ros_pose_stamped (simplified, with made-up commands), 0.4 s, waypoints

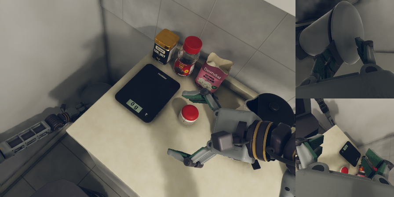R 518 -107 1196, -9 76 -65, 87 38 32, 112. L 591 447 381, 84 -5 -54, 54 -4 84, 68. Camera 321 -118 1607, 42 22 -88, 61 -78 10
right_pose: {position: {x: 0.5182, y: -0.1069, z: 1.1962}, orientation: {x: -0.442, y: -0.793, z: -0.340, w: 0.245}}
right_gripper: {position: 0.1119}
left_pose: {position: {x: 0.5907, y: 0.4468, z: 0.3807}, orientation: {x: 0.640, y: 0.599, z: 0.329, w: 0.351}}
left_gripper: {position: 0.0683}

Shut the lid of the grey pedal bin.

right_pose: {position: {x: 0.5180, y: -0.1068, z: 1.1964}, orientation: {x: -0.442, y: -0.793, z: -0.340, w: 0.245}}
left_pose: {position: {x: 0.5910, y: 0.4466, z: 0.3739}, orientation: {x: 0.640, y: 0.599, z: 0.330, w: 0.350}}
left_gripper: {position: 0.0680}
